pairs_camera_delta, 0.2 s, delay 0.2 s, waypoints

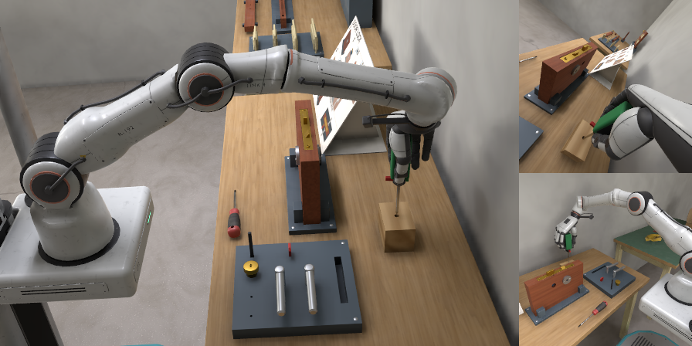R 319 -6 1386, 10 82 56, 1 -56 83, 34, tips 29 41 176, 29 98 179, 5 95 178, -17 89 173, -39 92 155. Base. Camera 1021, -8 -82 -57

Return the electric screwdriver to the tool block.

position x=-1 y=-1 z=+1 rotation rx=-0.3 ry=-2.5 rz=-1.7 grip=-14 thumb thumb_x=+2 thumb_y=+41 thumb_z=-16 index index_x=-1 index_y=-29 index_z=-9 middle middle_x=+1 middle_y=-13 middle_z=-5 ring ring_x=+0 ring_y=+1 ring_z=+0 little little_x=+0 little_y=+1 little_z=+0 | base forward=+0 left=+0 turn_left=+0.0
